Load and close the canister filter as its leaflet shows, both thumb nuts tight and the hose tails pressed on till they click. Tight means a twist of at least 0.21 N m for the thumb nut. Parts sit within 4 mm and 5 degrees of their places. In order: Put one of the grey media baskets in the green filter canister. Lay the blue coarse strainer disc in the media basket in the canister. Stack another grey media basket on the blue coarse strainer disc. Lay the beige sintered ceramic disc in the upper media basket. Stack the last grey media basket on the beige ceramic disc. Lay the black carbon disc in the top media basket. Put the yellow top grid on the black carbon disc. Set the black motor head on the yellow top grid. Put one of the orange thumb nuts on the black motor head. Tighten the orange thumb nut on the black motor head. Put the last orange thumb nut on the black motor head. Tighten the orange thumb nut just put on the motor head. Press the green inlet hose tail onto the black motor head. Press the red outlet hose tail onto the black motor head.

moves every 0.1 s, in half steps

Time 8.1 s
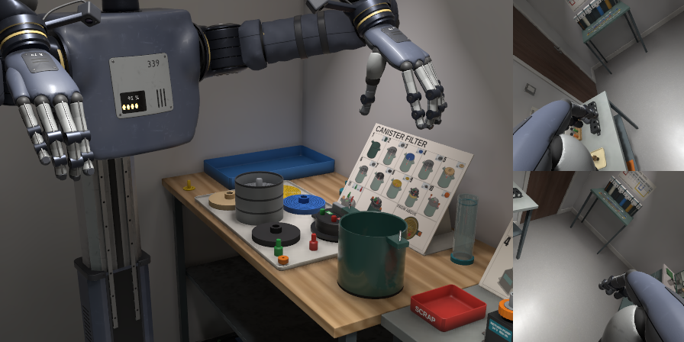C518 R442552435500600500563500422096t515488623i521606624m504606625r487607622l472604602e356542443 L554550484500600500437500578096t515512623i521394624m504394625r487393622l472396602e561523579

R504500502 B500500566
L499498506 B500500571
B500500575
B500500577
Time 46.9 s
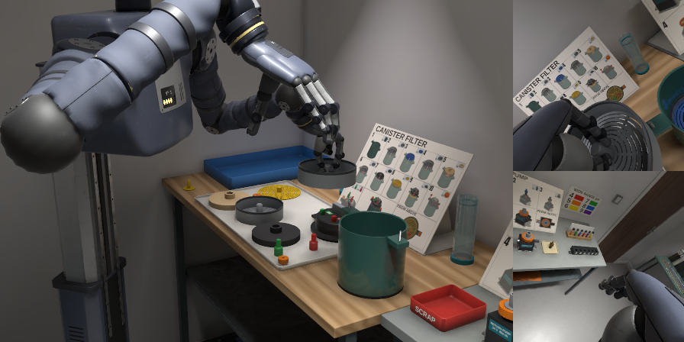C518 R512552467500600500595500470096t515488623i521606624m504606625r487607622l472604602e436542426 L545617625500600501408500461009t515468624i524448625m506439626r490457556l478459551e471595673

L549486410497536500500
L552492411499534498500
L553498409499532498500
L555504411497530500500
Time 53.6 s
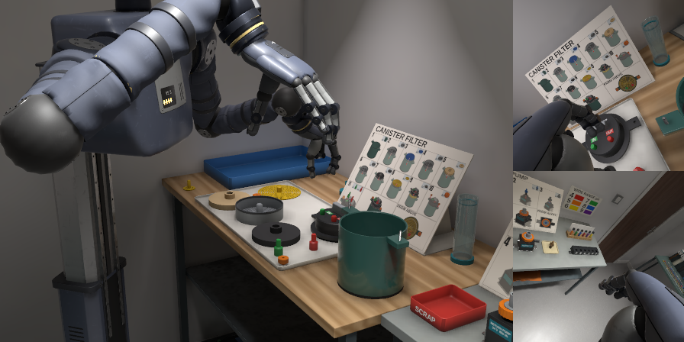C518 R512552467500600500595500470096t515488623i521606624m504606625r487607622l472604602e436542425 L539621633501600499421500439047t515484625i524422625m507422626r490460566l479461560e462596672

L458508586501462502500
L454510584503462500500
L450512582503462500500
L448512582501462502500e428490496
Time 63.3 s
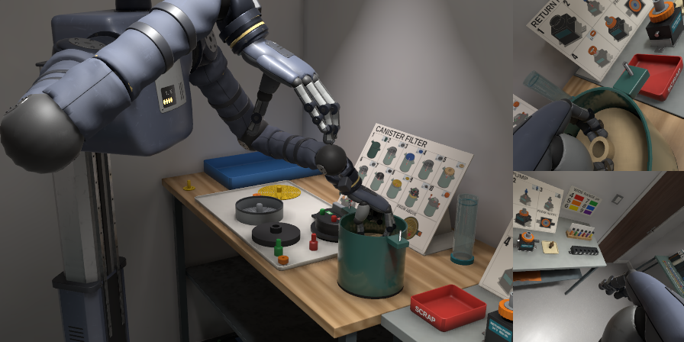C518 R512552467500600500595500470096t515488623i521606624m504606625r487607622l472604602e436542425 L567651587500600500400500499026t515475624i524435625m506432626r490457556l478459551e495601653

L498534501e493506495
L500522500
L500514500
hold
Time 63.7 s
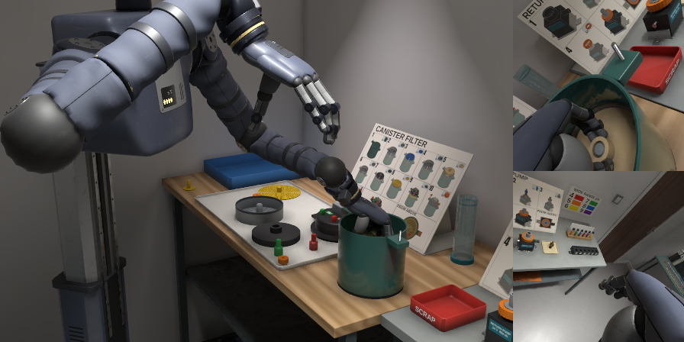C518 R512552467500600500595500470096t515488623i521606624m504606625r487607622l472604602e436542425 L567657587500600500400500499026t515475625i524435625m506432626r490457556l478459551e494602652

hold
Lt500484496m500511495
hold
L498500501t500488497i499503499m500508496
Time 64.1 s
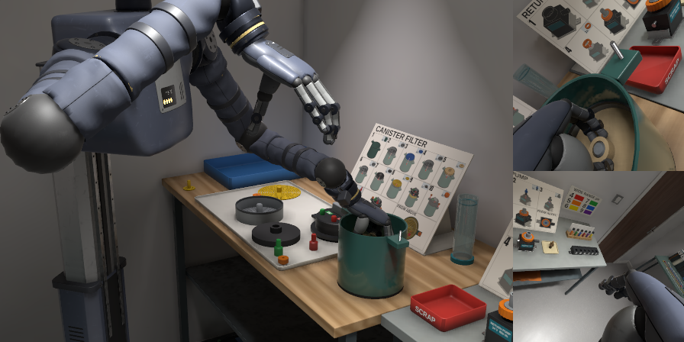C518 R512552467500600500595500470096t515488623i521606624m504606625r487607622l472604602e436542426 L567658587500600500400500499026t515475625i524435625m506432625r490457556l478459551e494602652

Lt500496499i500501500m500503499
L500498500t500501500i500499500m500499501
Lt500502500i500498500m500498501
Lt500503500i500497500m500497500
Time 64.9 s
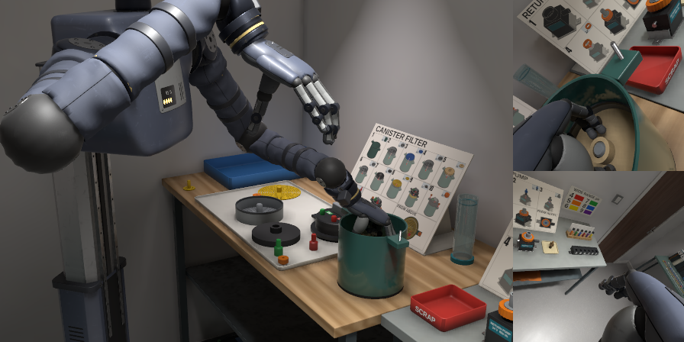C518 R512552467500600500595500470096t515488623i521606624m504606625r487607622l472604602e436542426 L567658587500600500400500499043t515483625i524426625m506424625r490459559l478459553e494602652

Li500498500r500500503l500500503
Lr500500502l500500503
Lr500500502
L500496500r500500502l501500502
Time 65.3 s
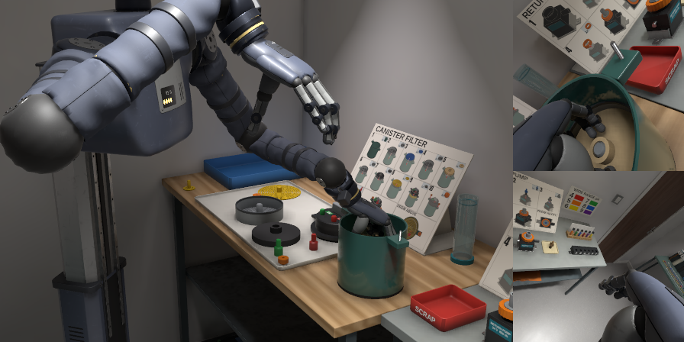C518 R512552467500600500595500470096t515488623i521606624m504606625r487607622l472604602e436542426 L567658587500600500400500499045t515484625i524424625m506423625r490459563l478460557e494602652

L500482500r500500502
L500464500t500495500i500504500m500504500r500501502l501501502
L499442498t500494500
L497424502500496500500i500504500m500505500
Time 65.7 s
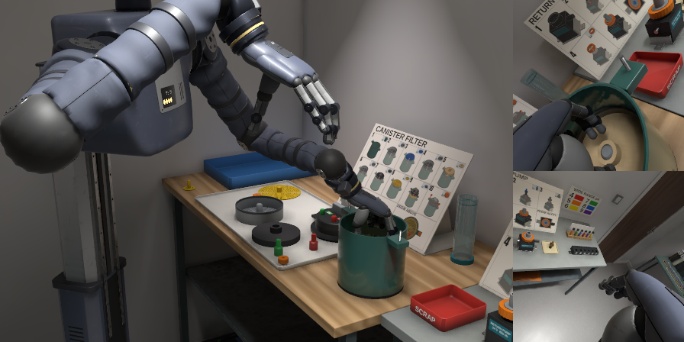C518 R512552467500600500595500470096t515488623i521606624m504606625r487607622l472604602e436542426 L567650587500600500400500499039t515480625i524427625m506426625r490459566l479461559e495601653

L493410513500486500500i499501500m500501500
L484406525501476502500t501493499i499503500m500503500r500500499l500500499e514482514
L470416546501470502500t500497499i500501500m500501500r500500501l500499500
L459432568500466500500t501492498i500504499m500504499r500500499l500500499
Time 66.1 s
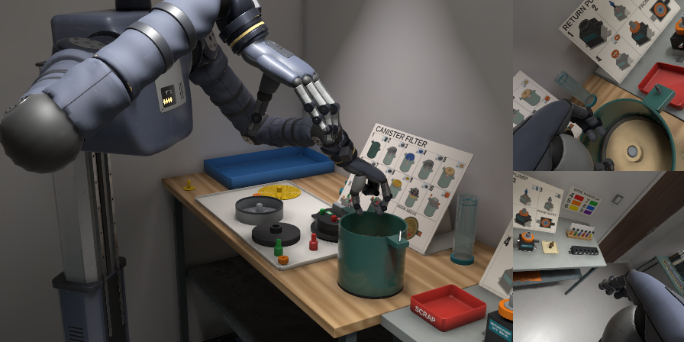C518 R512552466500600500595500470096t515488623i521606624m504606625r487607622l472604602e436542425 L564631593501600500401501483030t515474624i523430625m506429625r490460565l479461559e497597657

L451454580500464500500t500503500i500500501m501500500r500500501l500500501
L447472585501464502500i500499501m500500501
L447486585500462503500
L449496584501462502500
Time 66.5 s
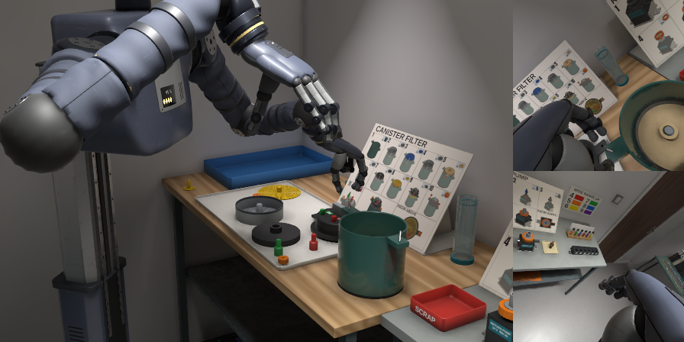C518 R512552467500600500595500470096t515488623i521606624m504606625r487607622l472604602e436542425 L552623610500600499410500457032t515477624i524429626m506429626r490460566l478461560e488594667

L451502580501462502500
L452508578501462502500e452478543
L451512577501462502500e450476540
L453512576501462502500e448480534
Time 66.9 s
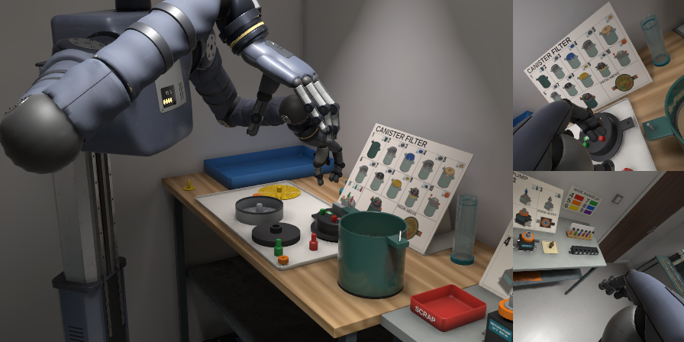C518 R512552467500600500595500470096t515488623i521606624m504606625r487607622l472604602e436542425 L542624627500600499425500433033t515477624i524429626m506430626r490460566l478461560e477589676

L456514573500462500500e445482528
L456518573502462499500
L455520572503462500500
L456522570501462502500
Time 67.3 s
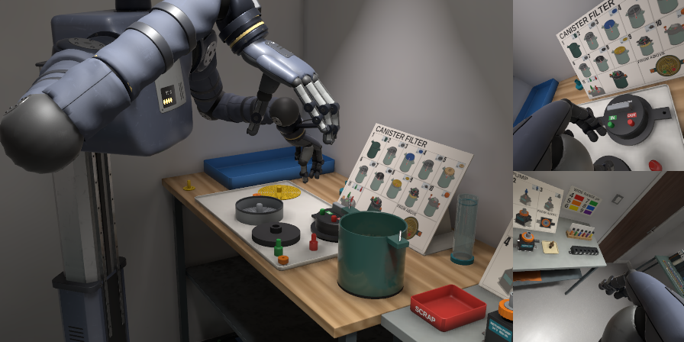C518 R512552467500600500595500470096t515488623i521606624m504606625r487607622l472604602e436542425 L532628643501600500447500415033t515477624i524429626m506430626r490460566l478461560e464585681

L456524570501462502500
L456526570501462502500
L455528572500464500500e442490500
L456528573500464500500
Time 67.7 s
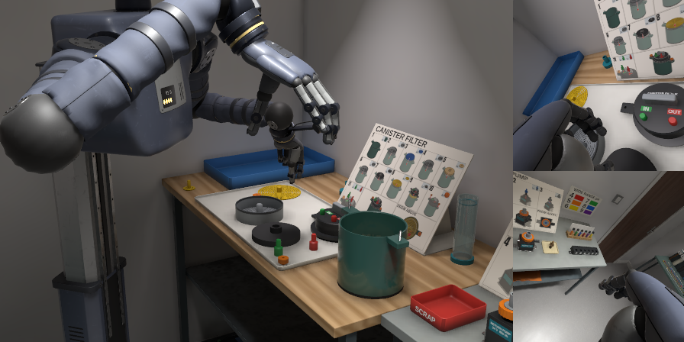C518 R512552467500600500595500470096t515488623i521606624m504606625r487607622l472604602e436542426 L522634658500600499473499404033t515477624i524429626m506430626r490460566l478461560e450584682

L454532574503462500500
L453536576503462500500
L451538577500464500500e446496486
L451542580500464500500
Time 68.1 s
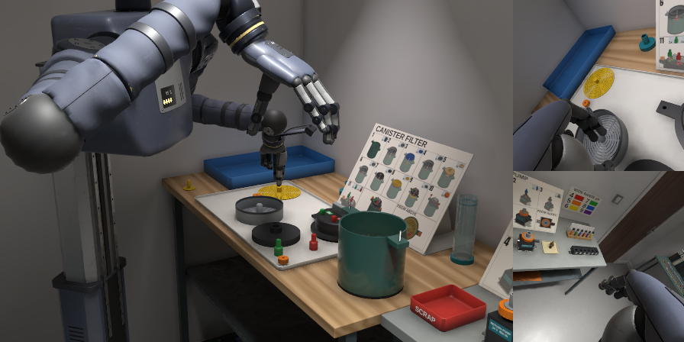C518 R512552467500600500595500470096t515488623i521606624m504606625r487607622l472604602e436542426 L511641675500600500501500400033t515477624i524429626m506430626r490460566l478461560e437583679

L451548580501464502500
L451552577501466502500
L460552565502472499500e478506485
L468550550502480499500e487506490
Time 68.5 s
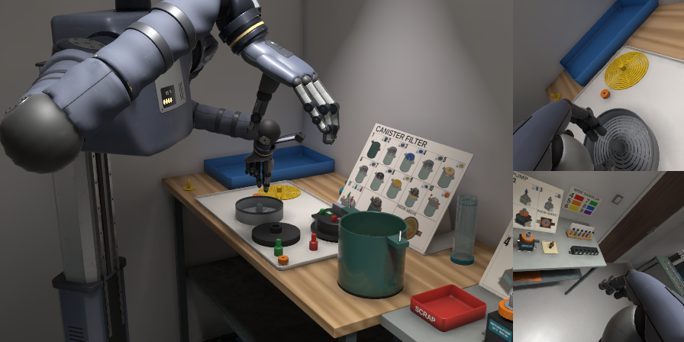C518 R512552467500600500595500470096t515488623i521606624m504606625r487607622l472604602e436542426 L501652691500600500526500403033t515477624i524429626m506430626r490460566l478461560e429585675

L481538530500486500500e497508492
L491526515500492500500
L498514504
hold
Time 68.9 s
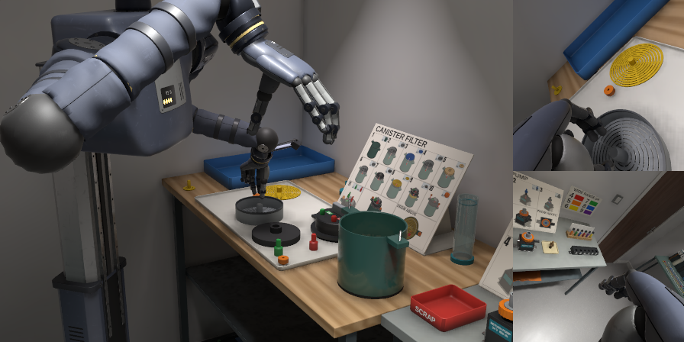C518 R512552467500600500595500470096t515488623i521606624m504606625r487607622l472604602e436542425 L498659696500600500533500406033t515477624i524429626m506430626r490460566l478461560e429586674

hold
hold
L501512502
L503528500
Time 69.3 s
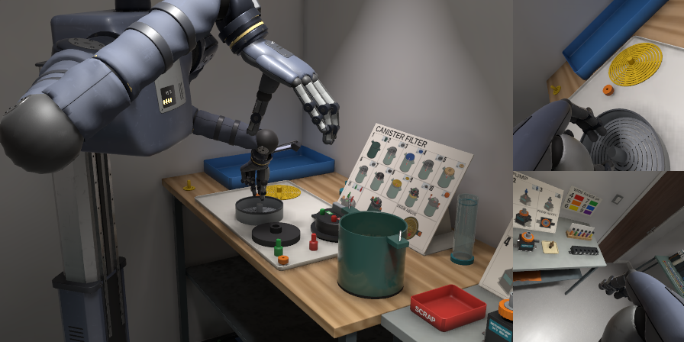C518 R512552467500600500595500470096t515488623i521606624m504606625r487607622l472604602e436542426 L498661696500600500533500405033t515477624i524429626m506430626r490460566l478461560e429587674

L503540500
L503544500t500497501i500506500m500505500
L500538500t500496501m500506500
L500526500t500495500i500507499m500506499
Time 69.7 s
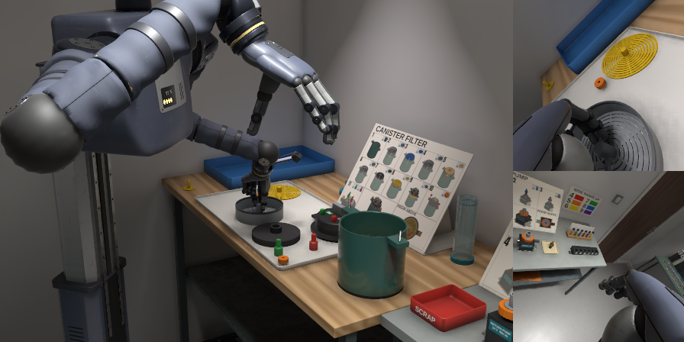C518 R512552467500600500595500470096t515488623i521606624m504606625r487607622l472604602e436542426 L499669696500600500533500405025t515474625i524435626m506435626r490460566l478461560e432591671

Lt500494500i500507500m500506500
L500502500t500495500m500506500
Lt500496500i500505500m500505500
Lt499500500i500507500m500501500
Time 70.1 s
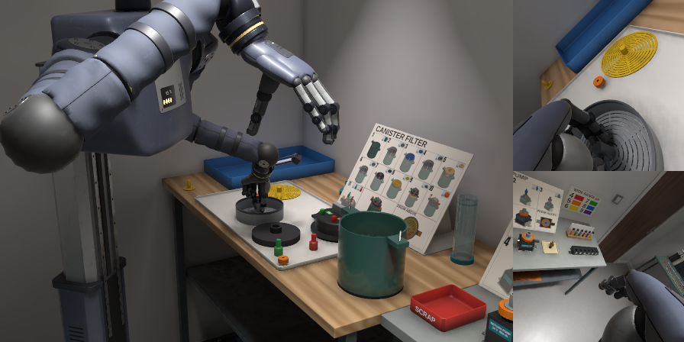C518 R512552467500600500595500470096t515488623i521606624m504606625r487607622l472604602e436542426 L499670696500600500533500405015t515470625i524442626m506439626r490460566l478461560e432591671

Lm500500499
Li500507499
Lt501493499i499502499m500504499r500500499l501500499
Lt502487497i499502498m500506498r500500497l501500497
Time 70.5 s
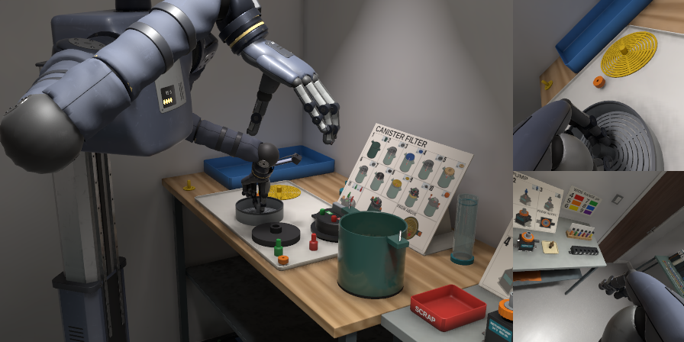C518 R512552467500600500595500470096t515488623i521606624m504606625r487607622l472604602e436542426 L499670696500600500533500405012t515470625i524445626m506440626r490460566l479461559e432591671

Lt501491498i499500499m500504499
Lt501492498i499503499r500500497l500500497
Lt501491497m500505498r500500497
Li499505498r500500497l501500498
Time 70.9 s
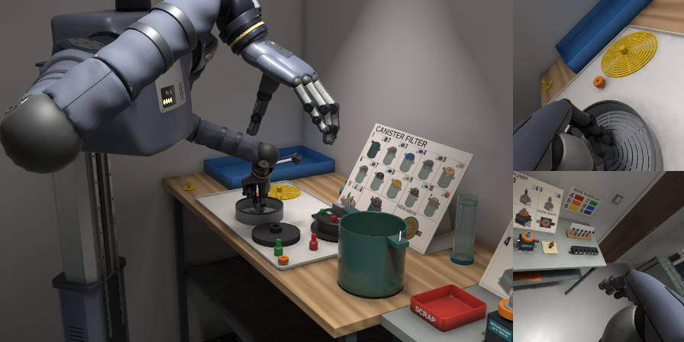C518 R512552467500600500595500470096t515488623i521606624m504606625r487607622l472604602e436542426 L499670696500600500533500405012t515469624i524445626m506440626r490460561l479461556e432591671

Lr500500497l501499498
L498502501t500490498m500506498r500500497l501499498
Ll500500498
Lt501489497r500499498l500500498
Lt501488497r500499498
Ll500499499
L500492500r500499499l500499499e502494506
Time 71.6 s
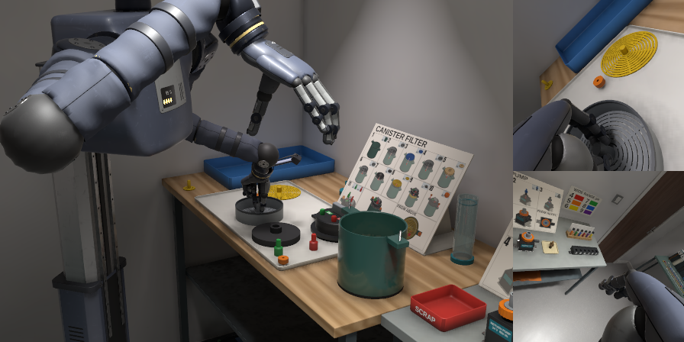C518 R512552467500600500595500470096t515488623i521606624m504606625r487607622l472604602e436542426 L499670696500600500533500405011t516469625i524445625m507440626r490459557l479460552e432591671

L500476500t501487496m499507497e497488510
L507456489502504499500r499499499l500499499e494484512
L518442471501514502500r499499499e497480515
L531434452500522500500i499505498e504482518
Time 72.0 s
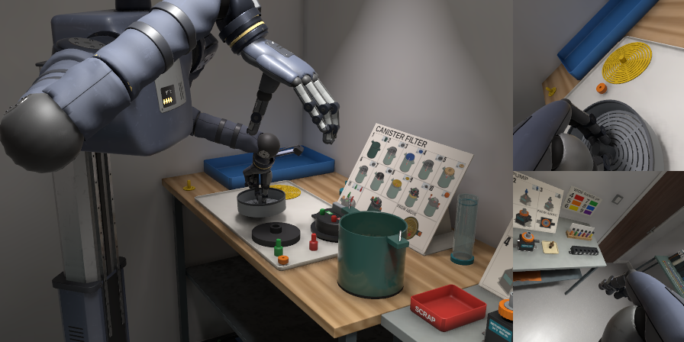C518 R512552467500600500595500470096t515488623i521606624m504606625r487607622l472604602e436542426 L501660692500600500526500403011t516468624i524445625m506440626r490458556l478458551e431588673

L540434438500528500500e513484520
L546436426500534500500e523488520
L549440423500536500500e533490520
L549444423500538500500e540494519
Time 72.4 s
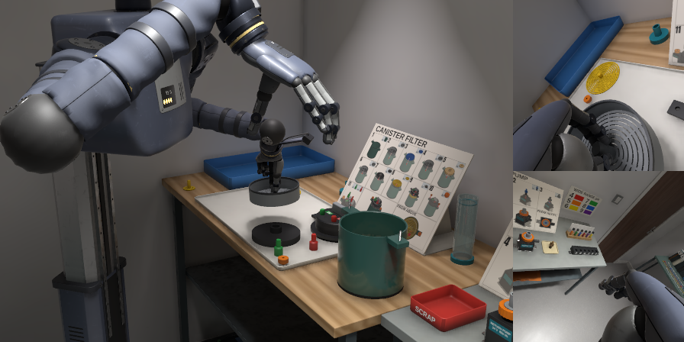C518 R512552467500600500595500470096t515488623i521606624m504606625r487607622l472604602e436542425 L511646676500600501501501400011t516468624i524445625m506440626r490458556l478458551e436585678

L547450424498538501500e546494520
L544454427498538501500
L544456430500538500500
L544458430500538500500
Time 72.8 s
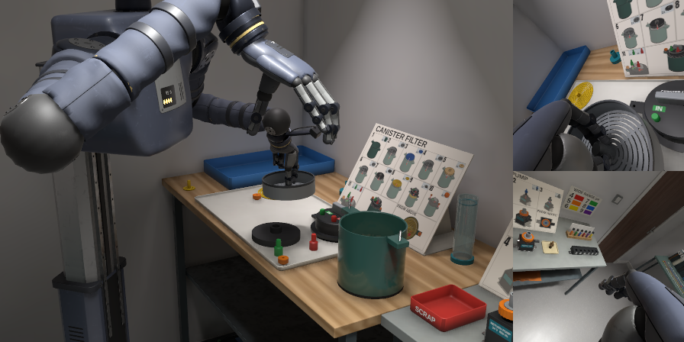C518 R512552467500600500595500470096t515488623i521606624m504606625r487607622l472604602e436542426 L521636660500600501472501404011t516468624i524445625m506440626r490458556l478458551e447584681

L544460430498538501500e561496510
L542462431498538501500t500488497i499504499m500508496e563494509
L544464433499538498500e562498502
L544466433499538498500e562502497
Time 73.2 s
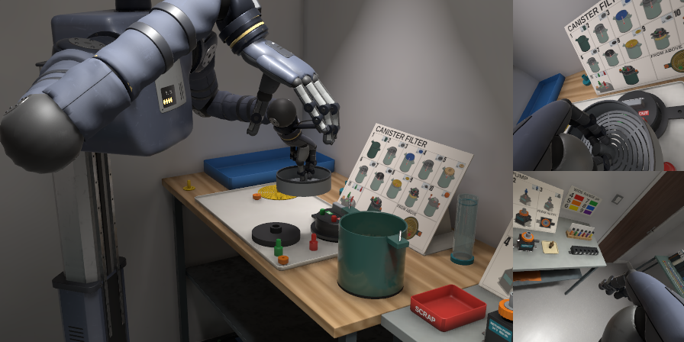C518 R512552467500600500595500470096t515488623i521606624m504606625r487607622l472604602e436542425 L531628645500600501446501416011t516468625i524445625m506440625r490458556l478458551e460584683

L542466431498538501500e562504492
L543466428498538501500e564506488
L544468430500538500500e562510482
L545472428499538498500
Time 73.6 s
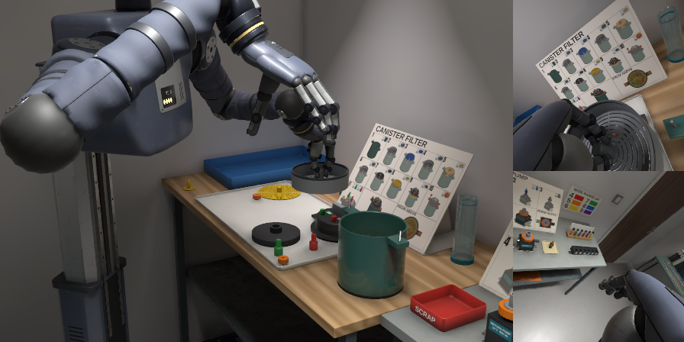C518 R512552467500600500595500470096t515488623i521606624m504606625r487607622l472604602e436542425 L541621630500600502424501435011t516468625i524445625m506440625r490458556l478458551e475585680

L546472426497538500500
L546474423498540501500
L549476420500540500500
L551480416500538500500
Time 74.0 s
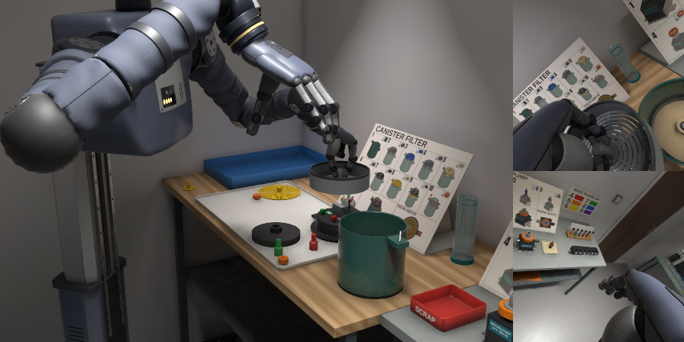C518 R512552467500600500595500470096t515488623i521606624m504606625r487607622l472604602e436542426 L552616613500600501408500460011t516468625i524445625m506440625r490458556l478458551e488589671

L554484414497538500500
L555494411497536500500
L555508411499534498500
L547526424499530498500
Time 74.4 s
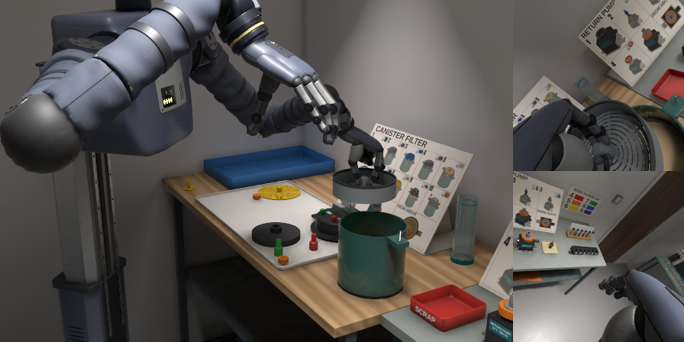C518 R512552467500600500595500470096t515488623i521606624m504606625r487607622l472604602e436542426 L564616594500600501401500486011t516468625i524445625m506440625r490458556l478458551e501593658

L534546446500524500500
L519550470497516500500
L507540489497510500500
L500526500e493500508
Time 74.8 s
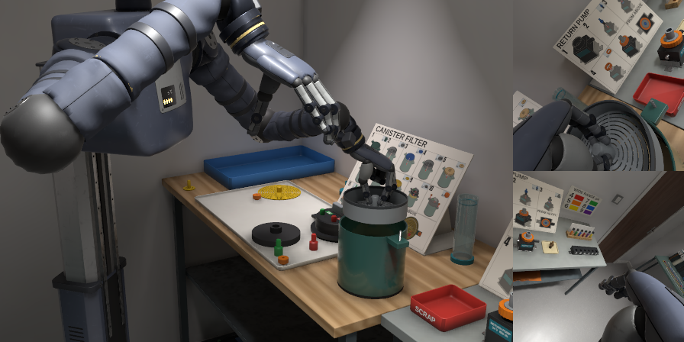C518 R512552467500600500595500470096t515488623i521606624m504606625r487607622l472604602e436542426 L568625588499600501400499498011t516468625i524445625m506440625r490458556l478458551e502595654

hold
hold
hold
L499508498
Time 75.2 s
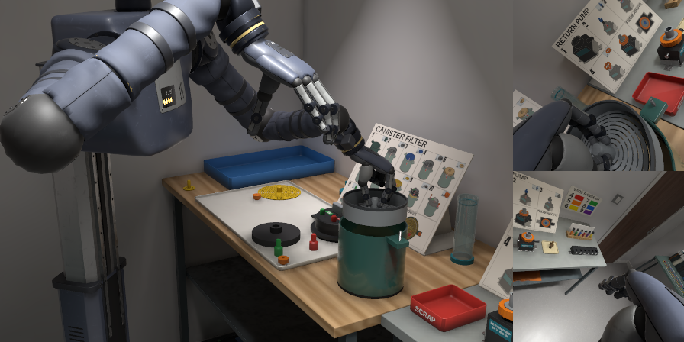C518 R512552466500600500595500470096t515488623i521606624m504606625r487607622l472604602e436542426 L568626588500600500400500497011t516468625i524445625m506440625r490458556l478458551e502595655

L498516497
L495522497
L496522498
L499522498
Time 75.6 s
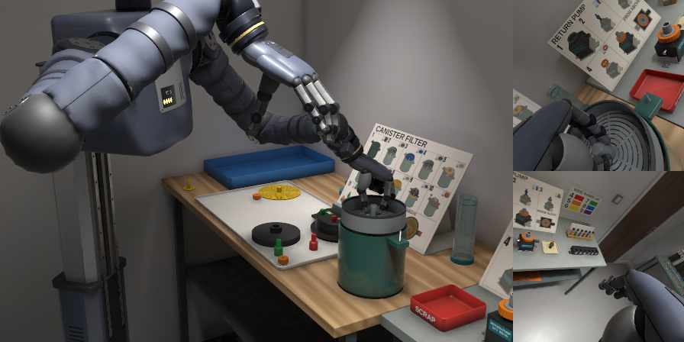C518 R512552467500600500595500470096t515488623i521606624m504606625r487607622l472604602e436542426 L567631587500600500400500497011t516468625i524445625m506440625r490458556l478458551e500596654

L500522500
L500530500
L500538500
L498548501
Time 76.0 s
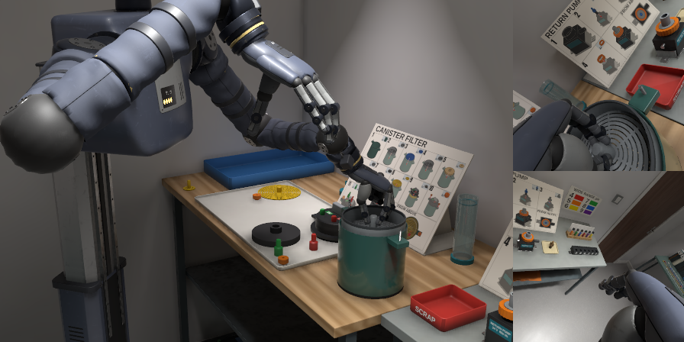C518 R512552467500600500595500470096t515488623i521606624m504606625r487607622l472604602e436542426 L567638587500600501400500497011t516468625i524445625m506440625r490458556l478458551e498598654

L498550501
L500542500
L499530498
L500520500
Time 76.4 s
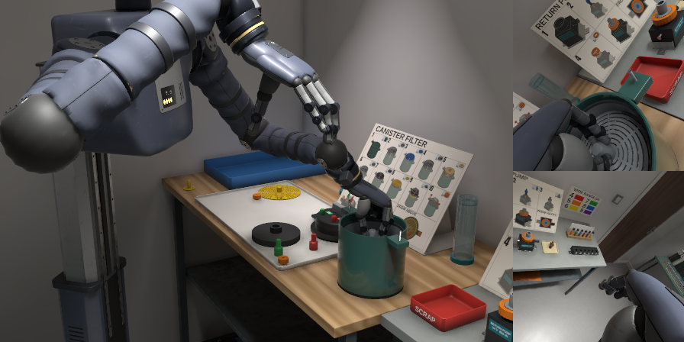C518 R512552467500600500595500470096t515488623i521606624m504606625r487607622l472604602e436542426 L567647587500600500400500497011t516468625i524445625m506440625r490458556l478458551e496600653

L500514500t499488496i499503499m499509496
L500506500
L498502501
hold
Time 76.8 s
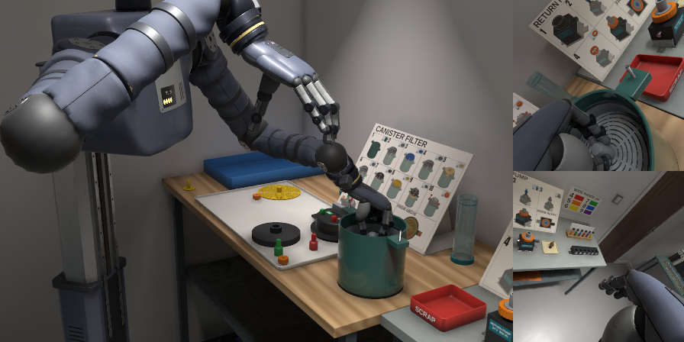C518 R512552467500600500595500470096t515488623i521606624m504606625r487607622l472604602e436542426 L567648587500600500400500497011t515468624i524445626m505440625r490458556l478458551e495601652

hold
Lt500491497i500502499m500507497
Lt500497499i500501500m500502499
Lt500501500i500499500m500499500
Lt500502500i500498500m500498500
Lt500503500i500496500m500497500
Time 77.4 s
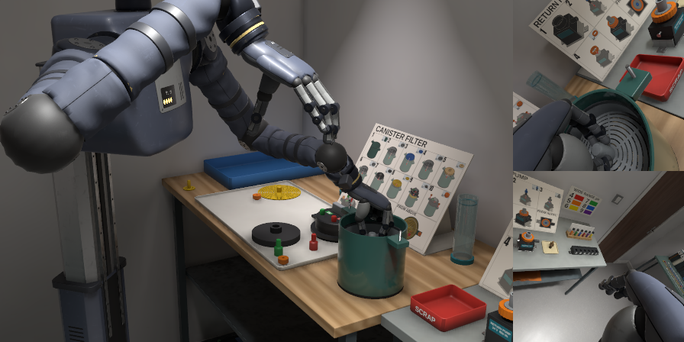C518 R512552467500600500595500470096t515488623i521606624m504606625r487607622l472604602e436542426 L567648587500600500400500497014t515471625i524444626m505439626r490458556l478458551e495601653

Lt500504500i500495500m500496500
Lt500510500i500485500m500489500r500500503l500502504
Li500485500m500489500r500501504l500501503
Lr500500505l501502506
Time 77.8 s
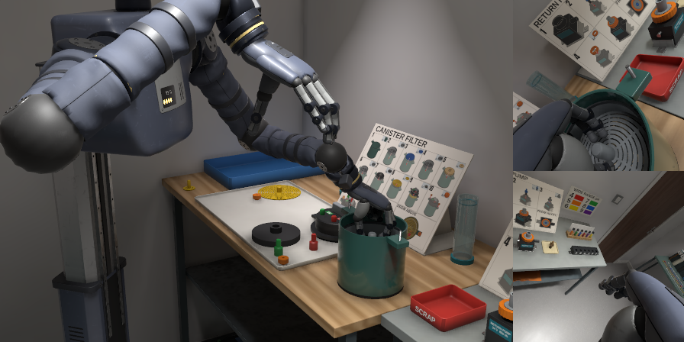C518 R512552467500600500595500470096t515488623i521606624m504606625r487607622l472604602e436542426 L567648587500600500400500497035t515479625i524430626m506428625r490458559l478460554e495601653

Lt500502500m501497500r500501505l501501504
Lr500500503l500500503
Lr500500502l500500502
Lr500500502
Ll501500501
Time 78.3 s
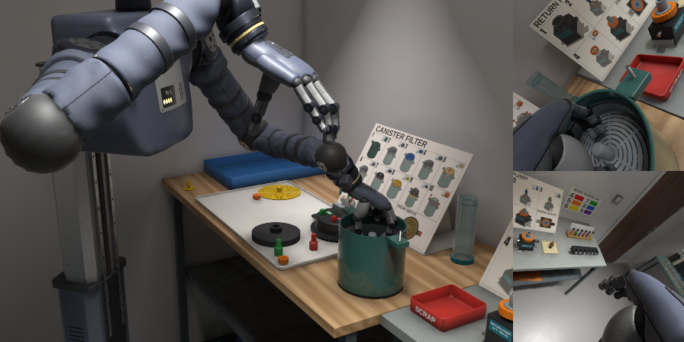C518 R512552467500600500595500470096t515488623i521606624m504606625r487607622l472604602e436542426 L567648587500600500400500497041t515481625i524426626m506426625r490459565l478461559e495601653

L500496500l501500501
L500482500r500501501
L500464500t500503500i500496500m500497500
L497440502500496500500e517484509
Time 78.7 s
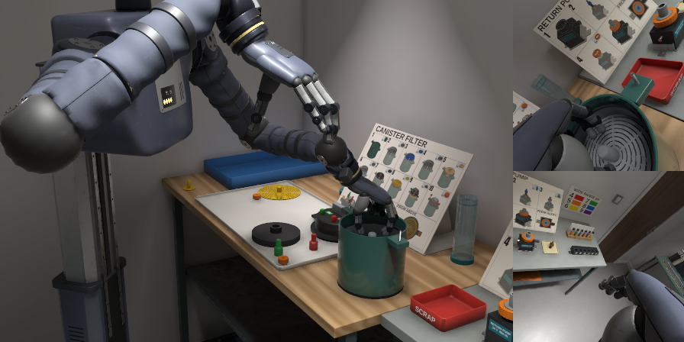C518 R512552467500600500595500470096t515488623i521606624m504606625r487607622l472604602e436542426 L567643587500600500400500497044t515483625i524424626m507424626r490460566l479461559e496600653

L493420511500490500500
L481412525500484500500m500499500
L467418542500480500500
L450438560500478500500
